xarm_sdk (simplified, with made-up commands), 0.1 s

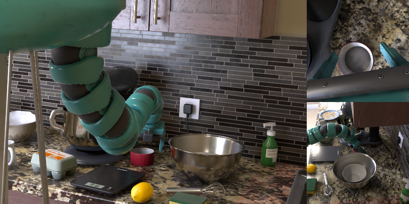R 833 -238 59, 52 13 -84, 18 -98 -3, 98. Camera -912 -489 570, 97 13 -19, 14 -99 5
arm.set_servo_cartesian([832.8, -237.5, 59.1, -177.8, -32.4, 9.4])
arm.set_gripper_position(757)

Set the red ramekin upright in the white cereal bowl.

arm.set_servo_cartesian([833.7, -240.0, 49.0, -180.1, -32.2, 10.1])
arm.set_gripper_position(726)
